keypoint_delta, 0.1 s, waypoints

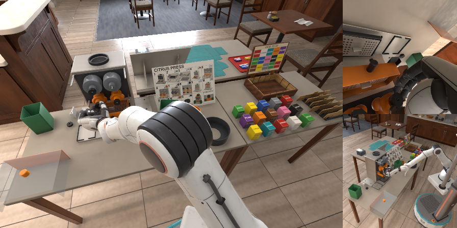R -375 597 594, -27 -1 96, -74 64 -20, 25, tips 21 43 176, 34 90 178, 9 88 177, -14 57 90, -30 56 82. Base. Camera 827, 0 74 67, 100 0 0

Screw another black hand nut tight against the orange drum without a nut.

R501501500490509498510489503t502521494i498488496m500492496r500500498l501501497 B500499500
